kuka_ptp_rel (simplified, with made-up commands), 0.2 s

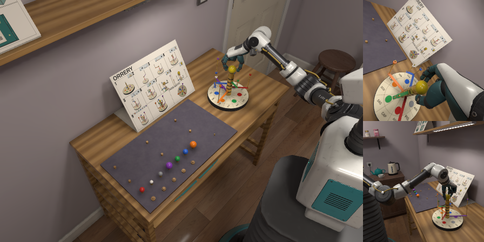R joints 33 55 79 62 -80 -20, 512 -555 995, -1 0 -100, 98 19 -1, 42, tips 15 18 124, 24 75 125, 6 75 125, -10 40 66, -21 39 59. Torso joints 353. Base. Camera 185 590 1902, 32 -59 -75, -88 -48 0

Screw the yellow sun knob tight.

PTP_REL {A1 10.55, A2 -3.51, A3 -12.67, A4 2.41, A5 -9.60, A6 -22.82}
GRIP(37.9)
SET_thumb({thumb_x 0.1, thumb_y 3.7, thumb_z 0.0})
SET_index({index_x 0.0, index_y -2.3, index_z 0.1})
SET_middle({middle_x 0.0, middle_y -3.1, middle_z 0.0})
